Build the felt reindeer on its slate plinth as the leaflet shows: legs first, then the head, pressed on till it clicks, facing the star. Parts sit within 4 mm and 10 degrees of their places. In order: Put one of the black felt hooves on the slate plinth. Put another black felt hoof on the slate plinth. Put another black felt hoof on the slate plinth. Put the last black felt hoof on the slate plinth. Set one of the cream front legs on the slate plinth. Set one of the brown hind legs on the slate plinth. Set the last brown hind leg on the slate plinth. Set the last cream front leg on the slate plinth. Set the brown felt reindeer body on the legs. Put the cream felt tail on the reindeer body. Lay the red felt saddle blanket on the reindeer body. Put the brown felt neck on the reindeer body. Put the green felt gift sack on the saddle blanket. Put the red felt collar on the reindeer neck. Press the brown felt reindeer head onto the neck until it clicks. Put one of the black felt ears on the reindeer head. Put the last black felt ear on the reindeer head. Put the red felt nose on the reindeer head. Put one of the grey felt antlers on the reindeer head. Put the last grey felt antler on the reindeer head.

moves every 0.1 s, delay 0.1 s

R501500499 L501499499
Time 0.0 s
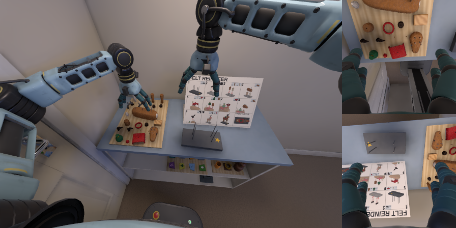C547 R528564346500600500401500513112t519434631i519566631m481566631r481434631e579517288 L461594356500600500599500487112t519566631i519434631m481434631r481566631e406550303

B500500496
B501501484
R501499498 B503503468
B505504453
B506505441
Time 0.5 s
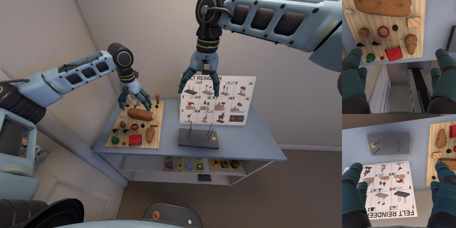C547 R529564346500600500401500513112t519434631i519566631m481566631r481434631e579517288 L461594356500600500599500487112t519566631i519434631m481434631r481566631e406550304

L501500499 B506505432
B506505426
B506505425
B506506429
B506505436
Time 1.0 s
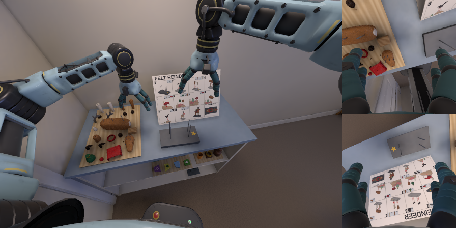C547 R528564346500600500401500513112t519434631i519566631m481566631r481434631e578517288 L461594356500600500599500487112t519566631i519434631m481434631r481566631e406550303

R500500499 B505504447
B504503460
B502502476
hold
hold
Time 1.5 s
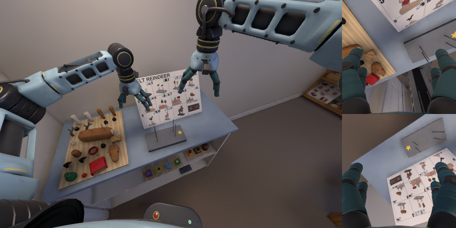C547 R528564346500600500401500513112t519434631i519566631m481566631r481434631e578517288 L461594355500600500599500487112t519566631i519434631m481434631r481566631e406550303

hold
hold
hold
hold
hold
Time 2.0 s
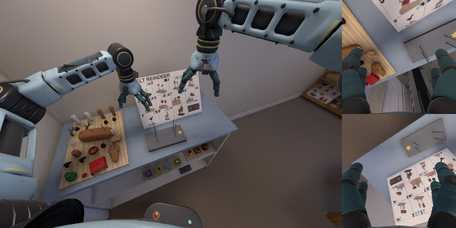C547 R529564346500600500401500513112t519434631i519566631m481566631r481434631e579517288 L461594356500600500599500487112t519566631i519434631m481434631r481566631e406550303

hold
R501498498 L500498499
R501494499e499496501 L501494499e502495501
R501487499e499489501 L501487499e502488501
R501479499e498481501 L501478499e502479501
R501471498e497476501 L501470498e502474501
R501468498e497474501 L501468498e502473501
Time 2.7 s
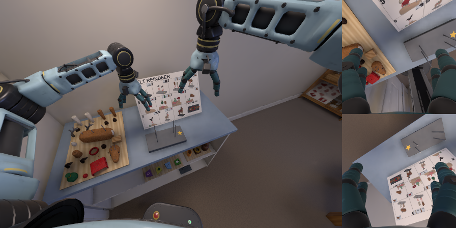C547 R529563346500600500401500513112t519434631i519566631m481566631r481434631e578516288 L461594356500600500599500487112t519566631i519434631m481434631r481566631e406549303

R500469498e498473501 L501468498e502473501
R500469499e498472501 L501469499e502472501
R501470499e499472501 L500470499e502471501
R501471499e499472501 L500471499e501471501
R501470498e499472501 L500470499e501471501
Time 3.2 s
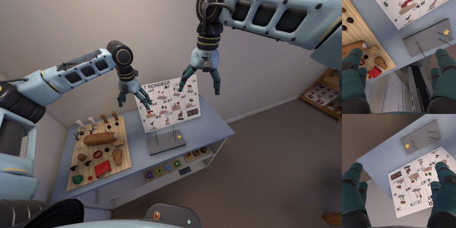C547 R529562346500600500401500513112t519434631i519566631m481566631r481434631e578516288 L461592356500600500599500487112t519566631i519434631m481434631r481566631e406548303

R501472498e499472501 L501471499e501471501
R501471498e499472501 L501470499e502471501
R501472498e499473501 L501471499e502472501
R501472499e499474501 L501472498e501473501
R501476499e500475502 L501476498e501474501
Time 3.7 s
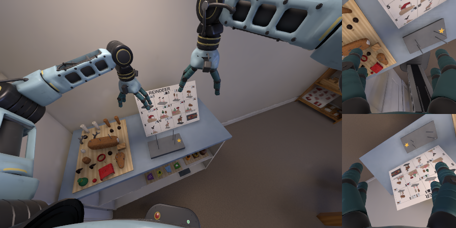C547 R529562346500600500401500513112t519434631i519566631m481566631r481434631e578517288 L461592356500600500599500487112t519566631i519434631m481434631r481566631e406549303

R501482499e500479502 L501482498e501478501
R501489498
R501495498
hold
hold
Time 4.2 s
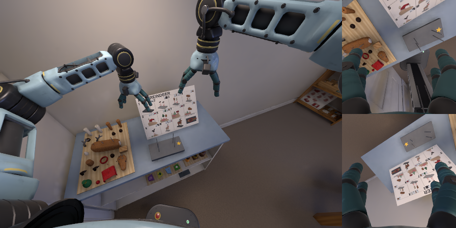C547 R529564346500600500401500513112t519434631i519566631m481566631r481434631e579517288 L461594356500600500599500487112t519566631i519434631m481434631r481566631e406550303

R509500492500497500500 L490500498502500500500t500492500i500508500m500508500r500492500
R519501484500495500500 L478502498504500500500t500488500i500512500m500512500r500488500
R533503472500491500500 L461506497506500499500t500489500i500512500m500512500r500488500
R544504464500488500500 L449509497508500499500t500489500i500511500m500511500r500489500
R551507458500485500500 L441511496509500499500t500489500i500511500m500511500r500489500
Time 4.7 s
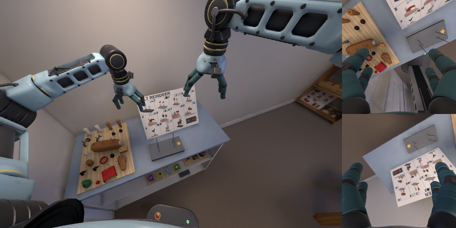C547 R537565339500600500400500506112t519434631i519566631m481566631r481434631e589516283 L451596355501600505599500487089t519553631i519447631m481447631r481553631e399551297

R554510456500484500500 L439512496510500499500t500489500i500511500m500511500r500489500
R555514455499484500500 L446510497509500499500t500489500i500511500m500511500r500489500
R554517456499484500500 L458508497507500500500t500489500i500511500m500511500r500489500
R554520457499485500500 L474504498t500489500i500511500m500511500r500489500
R553523457499485500500 L487502498t500488500i500511500m500511500r500489500
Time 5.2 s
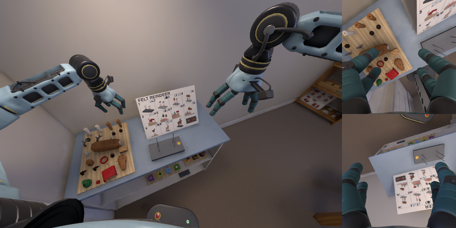C547 R558570324499600501401500484112t519434631i519566631m481566631r481434631e612522269 L432600355502599516599500486056t519535631i519463632m481463632r481537631e388554283

R553525458498485500500 L496500499501500500500t500495500i500512500m500512500r500488500
R552528458498485499500 Lt500494500i500505500m500505500r500495500
R550530459499485499500e532535451 Li500505500m500505500r500495500
R549532459499486499500 Lt500492499i500509498m500509498r500491498
R548534460499486500500 Lt500498499i500502499m500502499r500498499
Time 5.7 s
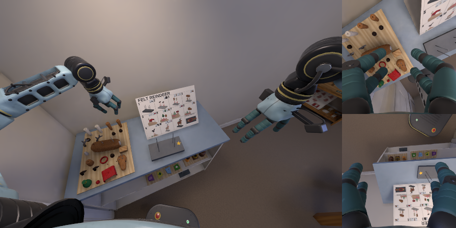C547 R578581308499600501406500465112t519434631i519566631m481566631r481434631e627536250 L430600355503599517599500486034t519525631i519474631m481474631r481526631e387554282

R547536461499486500500 Lt500501500
R546539462499486499500 Li500498500m500498500r500502500
R545540463499487499500
R544541463499487499500
R542541464499488499500
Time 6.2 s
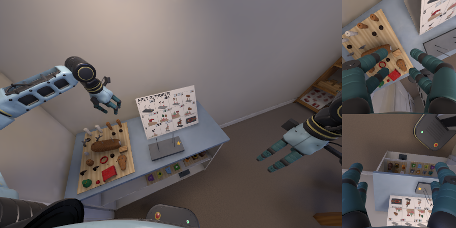C547 R596596294499600501414499448112t519434631i519566631m481566631r481434631e632555227 L430600355502599517599500486035t519526631i519475631m481475631r481525631e387554282

R536535469499490499500
R528528475499492499500
R518517484
R509509491
R504503496500499499500
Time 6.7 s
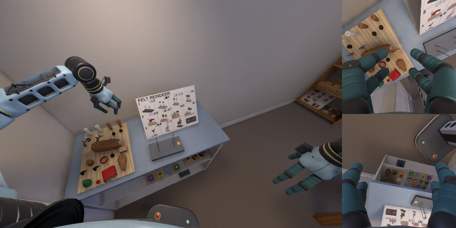C547 R606607286499600500420499440112t519434631i519566631m481566631r481434631e629565214 L430600355502599517599500486035t519526631i519475631m481475631r481525631e387554283

hold
hold
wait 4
L500499498
hold
hold
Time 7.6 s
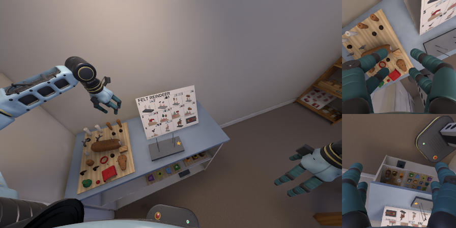C547 R607607286499600500420499439112t519434631i519566631m481566631r481434631e628565213 L430600355502599517599500486035t519526631i519475631m481475631r481525631e387554282

hold
hold
L499488500t500497500i500503500m500503500r500497500
L497481501501500500500t500490498i500514497m500514497r500486497
L491494510505502499500t500496499i500505499m500505499r500495499
L484519518508504498500t500501500i500499501m500499501r500501501
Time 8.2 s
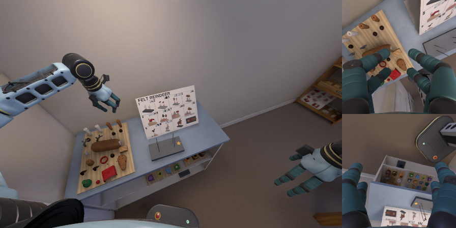C547 R607607286499600500420499439112t519434631i519566631m481566631r481434631e628565213 L429597356503598518599500486020t519519630i519482629m481482629r481518629e387553282

L478542525511506497500
R499499499 L474554529513507497500
L473559529514507497500
L473560529514507497500e498510496
L474561528514507497500e501510501
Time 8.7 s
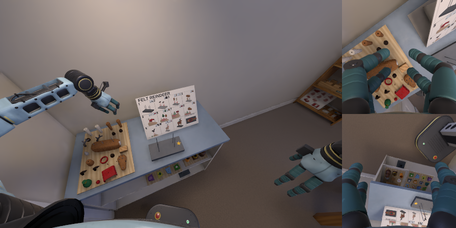C547 R607607286499600500420499439112t519434631i519566631m481566631r481434631e629565213 L421616367509594532597499477029t519523631i519478631m481478631r481522631e385558280

L474561529514506497500
L474561529514506498500
L475559527514506498500
L480552520511505499500
L486543511
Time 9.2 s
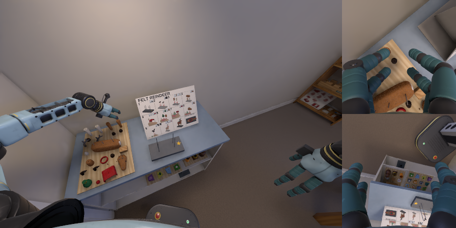C547 R607607285499600500420499439112t519434631i519566631m481566631r481434631e629565213 L412639379516588546595499469029t519523631i519478631m481478631r481522631e388564283

L493528504504501500500
L497515501
hold
L500501499501500500500
L500500499
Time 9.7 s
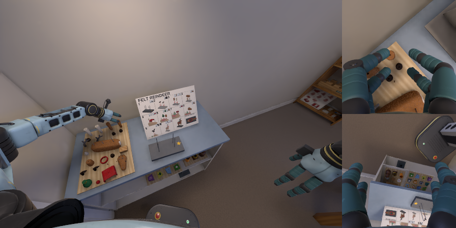C547 R607607285499600500420499439112t519434631i519566631m481566631r481434631e628565213 L410646380516586549595500468029t519523631i519478631m481478631r481523631e390567285

hold
Lt500510500i500491500m500498500r500502500
Lt500527500i500480501
Lt500527500i500480501m500499500r500501500
Li500483501
Li500488500
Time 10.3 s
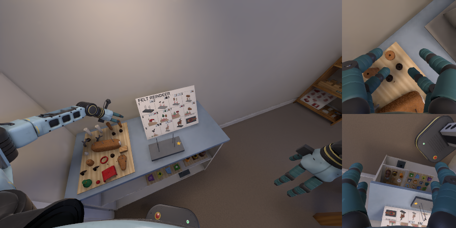C547 R607607285499600500420499439112t519434631i519566631m481566631r481434631e628565213 L410646380516586549595500468071t519548631i519460632m481476631r481524631e389567285

Li500490500
Li500492500
Li500493500
Li500493500
Li500493500
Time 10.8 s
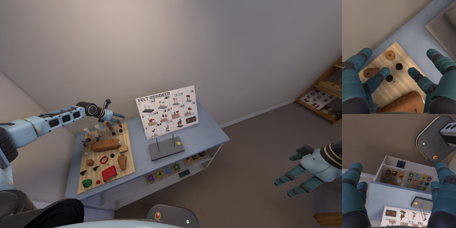C547 R607607285499600500420499439112t519434631i519566631m481566631r481434631e628565213 L410646380516586549595500468088t519552631i519447633m481476631r481524631e389567285

Li500493500
Li500493499
Li500493498
hold
hold
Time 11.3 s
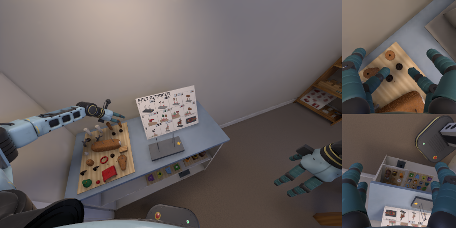C547 R607607285499600500420499439112t519434631i519566631m481566631r481434631e628565213 L410646380516586549595500468099t519552631i519437632m481476631r481524631e389567285

L501505499i500499500
L501512499
L501519499
L501523499i500499500
L500525499
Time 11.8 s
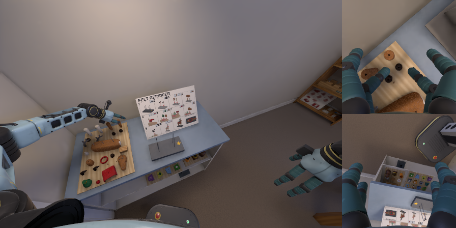C547 R607607286499600500420499439112t519434631i519566631m481566631r481434631e628565213 L410650380516586549595500468101t519552631i519435631m481476631r481524631e391569286

L500527498
L500527498
L500527499
L500526499
L500526499
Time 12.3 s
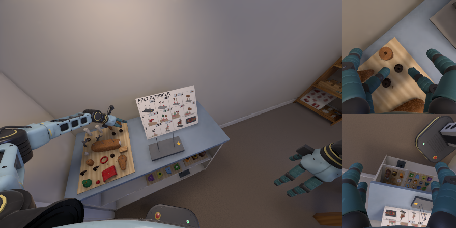C547 R607607285499600500420499439112t519434631i519566631m481566631r481434631e628565213 L410661380516586549595500468102t519552631i519434631m481476631r481524631e394574289

L500526499
L500527499
L500526499
L499524499
L499516499
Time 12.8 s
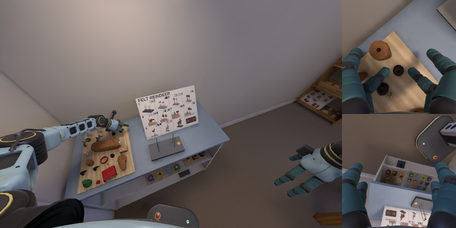C547 R607607285499600500420499439112t519434631i519566631m481566631r481434631e628565213 L410672380517586549595500468102t519552631i519434631m481476631r481524631e399581291

hold
hold
L500500499
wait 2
Lm500503500r500497500
hold
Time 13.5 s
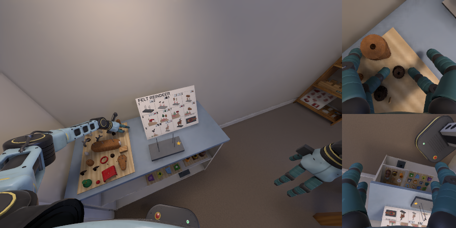C547 R607607285499600500420499439112t519434631i519566631m481566631r481434631e628565213 L410675380516586549595500468102t519552631i519434631m481479631r481521631e401583291

hold
Lm500503500r500497500
Lm500503500r500497500
Lm500503500r500497500
Lm500503500r500497500
Lm500503500r500497500
Lm500503500r500497500
Lm500503500r500497500
Lm500504499r500496499
Lm500504499
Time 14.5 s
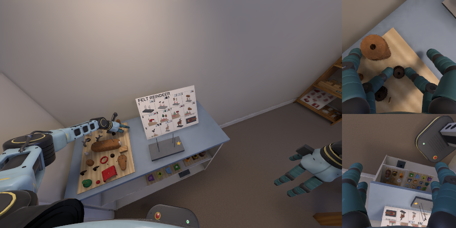C547 R607607285499600500420499439112t519434631i519566631m481566631r481434631e628565213 L410675380516586549595500468102t519552631i519434631m481483631r481517631e401583291

Lm500505499r500495499
Lm500505498
L500498499m500505498
L500490499r500495498e495491501
L500480499e490484499
L500470499e485478497
L500464498e483476493
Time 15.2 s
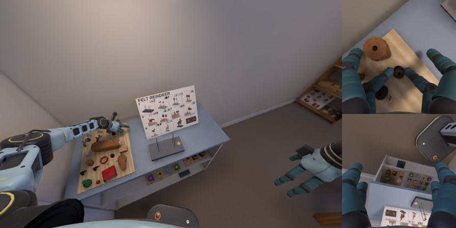C547 R607607285499600500420499439112t519434631i519566631m481566631r481434631e628565213 L410672380516586549595501468102t519552631i519434631m481484631r481516631e398579291

L500461498e483477491
L500459499e485478492
L500459499
L500459499
L501462499
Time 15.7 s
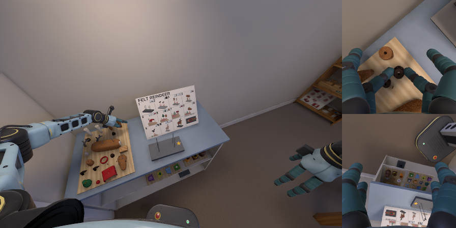C547 R607607285499600500420499439112t519434631i519566631m481566631r481434631e628565213 L410657380516586549595501468102t519552631i519434631m481484631r481516631e392570287

L501467499
L501478499
L500488499
L500495499
hold
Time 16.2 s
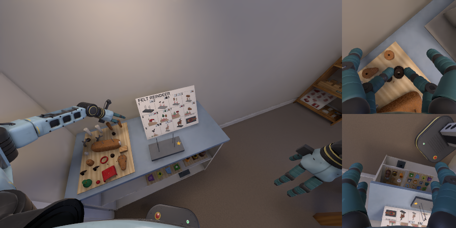C547 R607607286499600500420499439112t519434631i519566631m481566631r481434631e628565213 L410647380516586549595501468102t519552631i519434631m481484631r481516631e389567285

L500499499500500499500
L500499499
hold
hold
L502487499t500494500i500506500m500499500r500501500
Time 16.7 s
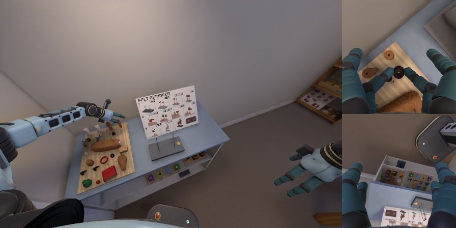C547 R607607285499600500420499439112t519434631i519566631m481566631r481434631e628565213 L410646380517586549595500468102t519552631i519434631m481484631r481516631e389567285

L507477497t500488500i500512500r500501500
L525474493500499500500t500488500i500512500r500499500
L546481486t500488500i500511500r500499500
L562489482500498500500t500488500i500511500
L570494480500498500500t500488500i500511500e506499510
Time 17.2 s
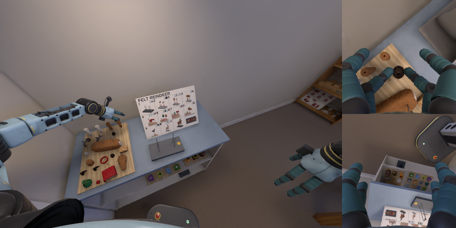C547 R607607286499600500420499439112t519434631i519566631m481566631r481434631e629565213 L419640378516586549595500469073t519537631i519447631m481483631r481517631e388564283

L573496480500497500500t500488500i500511500
L574497480500497500500t500488500i500511500
L574497479500497500500t500488500i500511500
L573497479500497500500t500495500i500511500
L573497479t500495500i500512500e525509527
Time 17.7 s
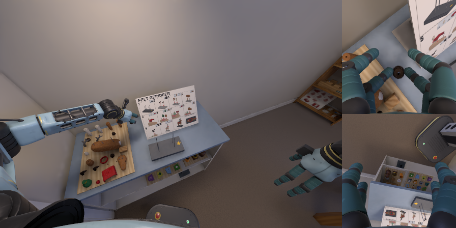C547 R607607286499600500420499439112t519434631i519566631m481566631r481434631e628565213 L447638371514586549596500472038t519518631i519463631m481482631r481517631e393566290

L573497478500497500500i500512500e529509529
L574497478i500513500e535511531
L573497479500497500500i500513500e540513531
L573497479t500498499i500502499m500504499r500495499e545514530
L573497479500497499500t500495498i500504498m500509497r500490497e549513529
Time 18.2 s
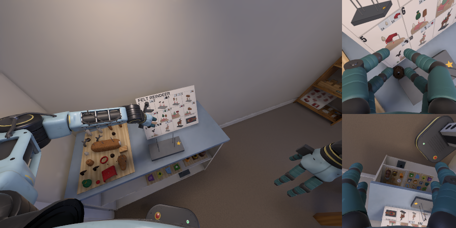C547 R607607285499600500420499439112t519434631i519566631m481566631r481434631e628565213 L476637363511586550597501476017t519515631i519481632m481482631r481517631e406570302

L573497479501497499500t500492497i500507496m500514495r500486495e553518525
L570498479e555526518
L557502483500498500500e547532508
L541507487t500507502i500500502m500501500r500499500e537532501
L523508492m500501501
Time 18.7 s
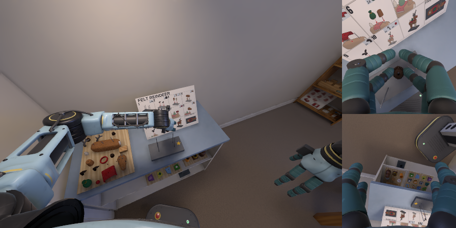C547 R607607285499600500420499439112t519434631i519566631m481566631r481434631e628565213 L502637356510586550598501480003t519507628i519487628m481485631r481515631e425580309

L510505495i500498503
L503502498501500499500t500502501m500503500
hold
L499500499m500504499
Lm500504499
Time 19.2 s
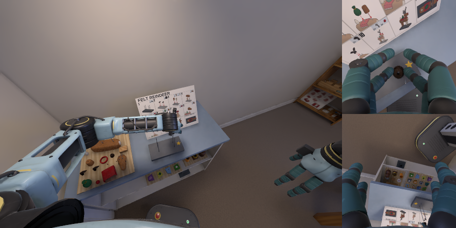C547 R607607285499600500420499439112t519434631i519566631m481566631r481434631e628565213 L507639355510586550598500480013t519514631i519485631m481484632r481516632e428583308

Lr500497499
Lm500505498
L498499499
Lr500496498
hold
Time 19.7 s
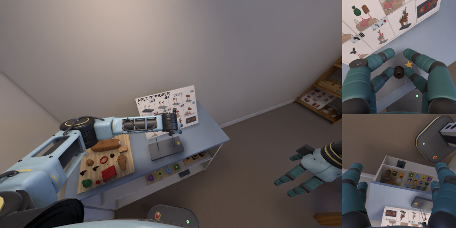C547 R607607285499600500420499439112t519434631i519566631m481566631r481434631e628565213 L507639355510586550598500480013t519514631i519485631m481485631r481516632e427583308

Lm500505498r500495498
Lr500494498
hold
hold
L498503501r500493498
L497507502500499501500e502508496
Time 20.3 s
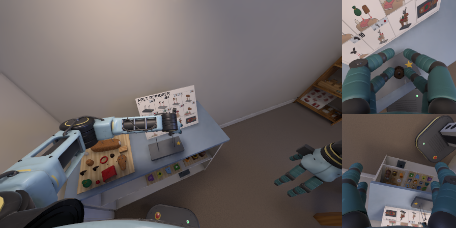C547 R607607285499600500420499439112t519434631i519566631m481566631r481434631e628565213 L507639355510586550598500480013t519514631i519485631m481485631r481516631e427583308

L498510502e503511495
L498511501m500506498r500493498e503514493
L498516500501500500500e503517491
L499521499r500493498e503522488
L499529499e505528484
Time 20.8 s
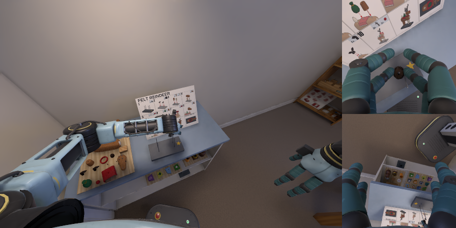C547 R607607285499600500420499439112t519434631i519566631m481566631r481434631e628565213 L506646356509586551598501481013t519514631i519485631m481485631r481515631e428589305

L498535499r500492498e506528483
L498538499e507527482
L498537499e508524483
L498531499e507519486
L498523499m500506498
